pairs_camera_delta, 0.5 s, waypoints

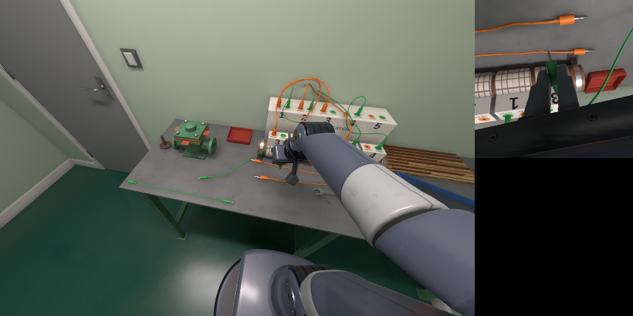R 159 13 565, -3 26 97, -100 3 -4, 11. Base. Head 12 48. Camera 1453, 0 -67 -74

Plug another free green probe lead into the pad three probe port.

position x=+34 y=-110 z=+51 rotation rx=+16.6 ry=+14.4 rz=+12.2 grip=-10 | base forward=+0 left=+0 turn_left=+0.0
